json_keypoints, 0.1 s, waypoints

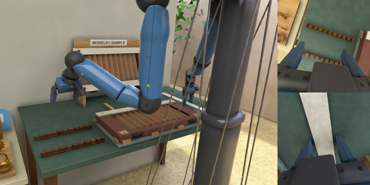R 460 -577 3, -1 0 -100, -9 -100 0, 60. L 420 391 216, 52 0 -85, 0 -100 0, 94. Base. Camera -503 769 558, 72 -63 -30, -65 -76 5
{"right": {"points": [460.6, -577.8, 123.3, 463.7, -537.3, 3.5, 456.3, -617.3, 3.2]}, "left": {"points": [357.0, 390.3, 318.1, 419.9, 333.7, 215.7, 419.6, 447.7, 215.9]}, "base": [0.0, 0.0, 0.000]}

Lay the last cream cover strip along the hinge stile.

{"right": {"points": [460.0, -577.2, 122.6, 463.6, -536.9, 2.7, 455.4, -616.8, 2.5]}, "left": {"points": [356.8, 390.7, 318.1, 419.8, 334.0, 215.8, 419.5, 448.0, 216.0]}, "base": [-0.1, 0.2, 0.000]}
